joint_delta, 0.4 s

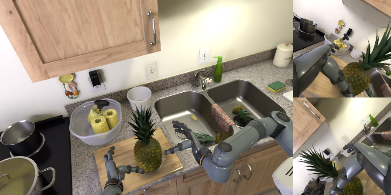R joints 88 29 -55 122 -164 95 -18, 472 177 1170, 57 81 -14, 82 -58 0, 96, tips 16 -25 116, 30 119 116, 6 120 117, -19 120 113. L joints -20 57 44 118 -88 54 -126, 484 360 1102, 50 -76 -42, -84 -55 0, 96, tips 17 37 106, 32 -130 106, 6 -131 107, -20 -130 104. Torso joints 574. Camera -50 366 1844, 76 -17 -63, -30 -95 -11

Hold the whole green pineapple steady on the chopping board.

R503490496479497489498500t500500500i500500500m500500500r500500500 L504507487508486489518500t500500500i500500500m500500500r500500500
